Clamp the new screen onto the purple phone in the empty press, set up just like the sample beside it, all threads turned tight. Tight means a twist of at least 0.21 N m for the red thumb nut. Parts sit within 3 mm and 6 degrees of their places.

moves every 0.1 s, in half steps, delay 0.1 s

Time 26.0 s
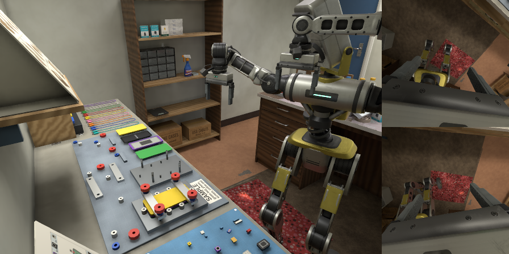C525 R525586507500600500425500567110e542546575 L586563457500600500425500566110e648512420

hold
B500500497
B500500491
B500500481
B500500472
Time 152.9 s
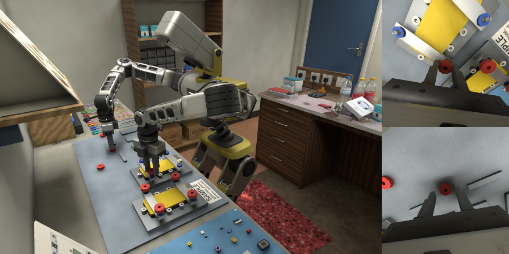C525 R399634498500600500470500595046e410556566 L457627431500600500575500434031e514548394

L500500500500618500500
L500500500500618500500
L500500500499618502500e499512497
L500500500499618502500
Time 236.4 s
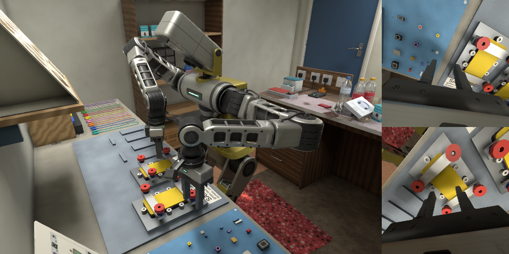C525 R462620453500600500505500400047e439530509 L494617381500600500433500574041e565568388

R483500430498468499500
R485504441499470502500
R488510452499470502500
R492520470497470501500
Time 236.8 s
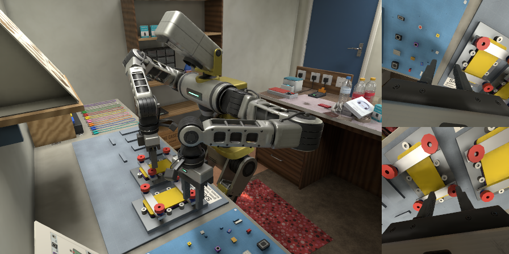C525 R458620436500600501531501405047e440540500 L494617381500600500433500574041e565568388

R495530488498470499500
R499530497500470500500
R500522500499472502500
R500512500499484502500
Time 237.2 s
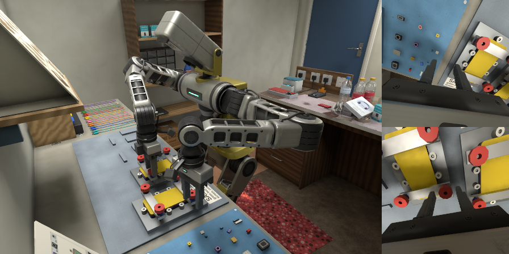C525 R457626431500600500553500415047e440546497 L494617381500600500433500574041e565568388

R500504500500496500476
hold
hold
hold
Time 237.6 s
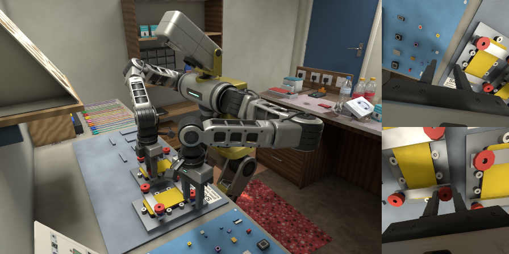C525 R457627431500600500559500419030e439547497 L494617381500600500433500574041e565568388

R499500502500508500500
R499500502500544500490e496502502
R499500502500582500500
R499500502500598500500e503496499
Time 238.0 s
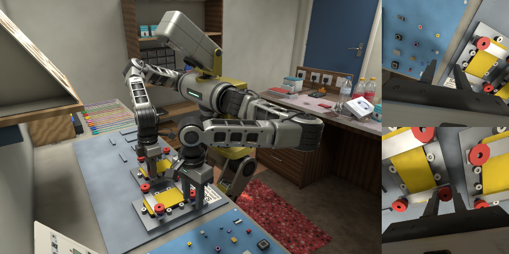C525 R457627431500600500539500408029e439547497 L494617381500600500433500574041e565569388

R500500500500602500500e500500500
R498500499500602500500e497504501
R498500499500602500500
R497500501500602500500e508490498
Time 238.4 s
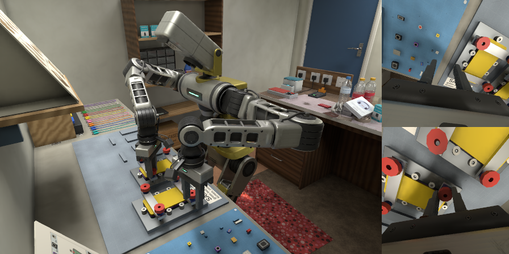C525 R457627432500600500464500407029e439547497 L494617381500600500433500574041e565569388

R497500501500594500500
R497500501500560500500
hold
hold
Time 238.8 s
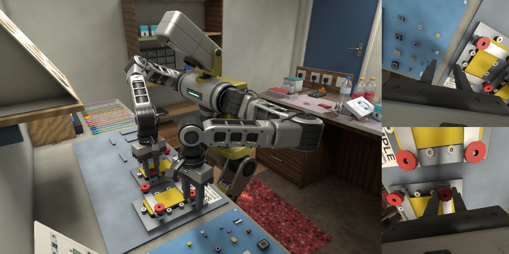C525 R457627432500600500420500440029e441545496 L494617381500600500433500574041e565569388

hold
R498500499500500500518
hold
hold
hold
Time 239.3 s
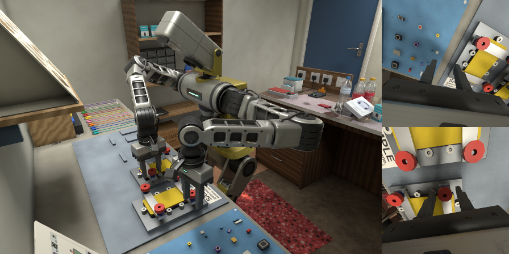C525 R457627431500600500420500440047e441545496 L494617381500600500433500574041e565569388

R500492500500482500500
R500478500500452500500
R494470510500432500500
R484468528500426500500
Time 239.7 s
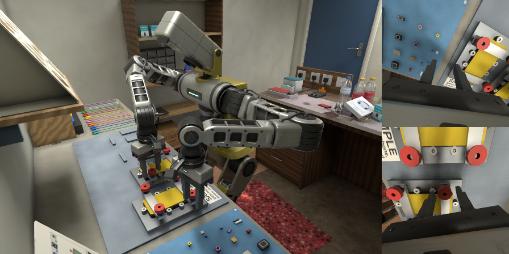C525 R457625431500600500431500427047e440545497 L494617381500600500433500574041e565569388

R474476545500424500500
R465488561500424500500
R462498566500424500500
R464500562500424500500
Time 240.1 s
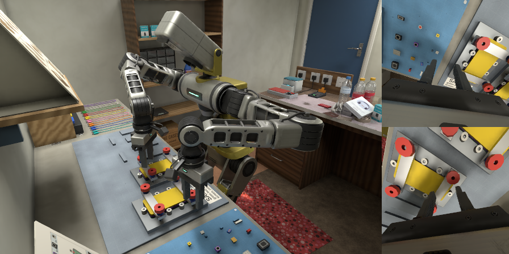C525 R451620441500600500482500402047e432542506 L494617381500600500433500574041e565569388

R468502556500426500500
R472506549502426501500
R480514535502424501500
R490526517500424500500
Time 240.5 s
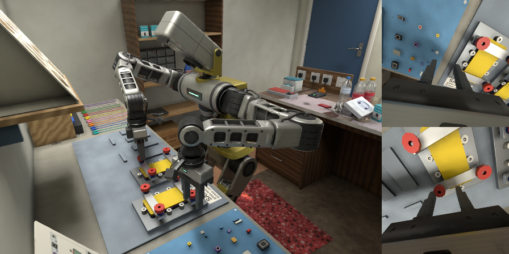C525 R444621453500600500539500408047e422543518 L494617381500600500433500574041e565569388

R496530507500424500500
R499526502500424500500
R500516500500444500500
R500508500500476500500
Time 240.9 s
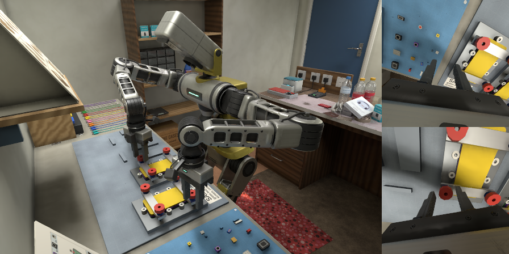C525 R443626456500600500583500444047e418550520 L494617381500600500433500574041e565569388

R500502500500494500476
R500500500500500500500
hold
hold
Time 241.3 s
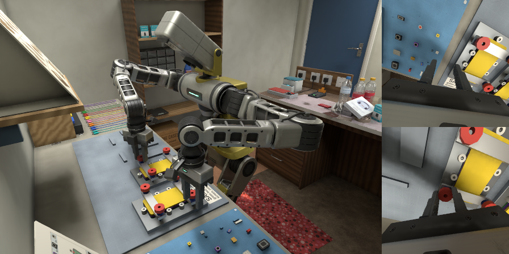C525 R443627456500600500589500454029e418551520 L494617381500600500433500574041e565569388

R498500499502526501500
R498500499502574501500
R498500499500606500490e511476497
R498500499500616500500
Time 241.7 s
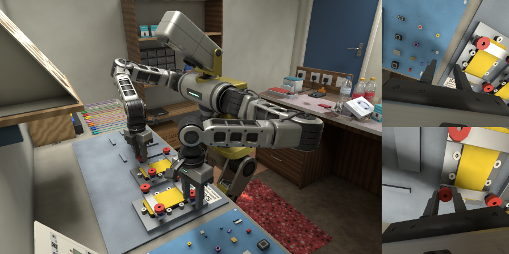C525 R443627456500600500574500433029e419550520 L494617381500600500433500574041e565569388

R497500501500616500500
R497500501500616500500
R497500501500618500500
R497500501500618500500e521468491
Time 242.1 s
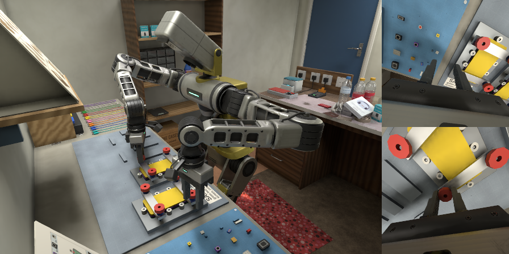C525 R443627456500600500497500400029e422544519 L494617381500600500433500574041e565568388

R497500501500590500500
R497500501500544500500
hold
hold
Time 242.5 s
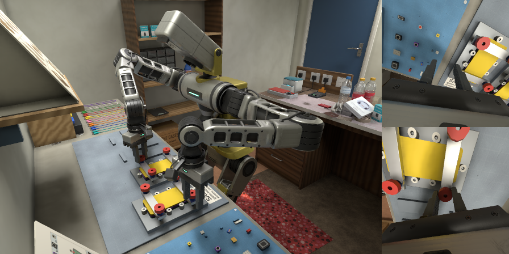C525 R443627456500600500439500421029e425540517 L494617381500600500433500574041e565568388

R497500501500500500518
hold
hold
hold
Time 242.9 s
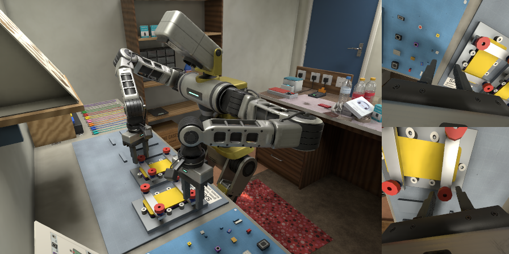C525 R442627456500600500438500422047e425540517 L494617381500600500433500574041e565568388

R502498501500492500500
R502490501500452500500
R500482500500410500500
R500476500500390500500
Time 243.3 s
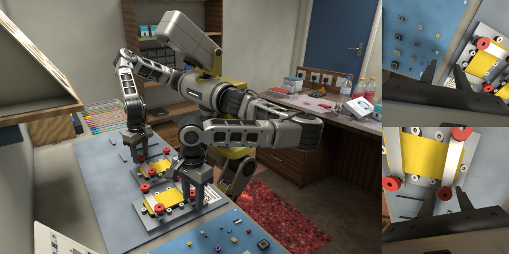C525 R443626456500600500451500413047e424540518 L494617381500600500433500574041e565568388

R503474499500386500500
R515476495500386500500
R528482491500386500500
R543490490500384500500
